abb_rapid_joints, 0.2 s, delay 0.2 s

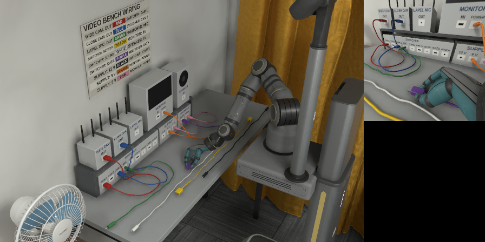R joints 51 71 45 133 -17 -31 -8, 406 155 11, 0 64 -76, 100 0 0, 4, tips 14 27 104, 15 51 105, 6 37 59. Torso joints 591. Base. Camera -390 1476 1174, 46 -72 -52, -85 -53 0
MoveAbsJ [50.6,71.0,45.1,133.1,-17.0,-31.4,-8.4], vmax, fine, tool0;
g_MoveTo 4.1;
Set_thumb [13.9,27.5,104.1];
Set_index [14.6,51.4,105.4];
Set_middle [5.7,37.0,58.7];
Set_torso [590.6];
Set_base [0.0,0.0,0.0];

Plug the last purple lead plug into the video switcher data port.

MoveAbsJ [51.3,65.8,48.1,135.8,-13.4,-30.5,-7.2], vmax, fine, tool0;
g_MoveTo 0.0;
Set_thumb [14.1,38.5,101.3];
Set_index [14.3,41.0,102.2];
Set_middle [5.7,37.1,55.7];
Set_base [-0.2,0.2,0.0];
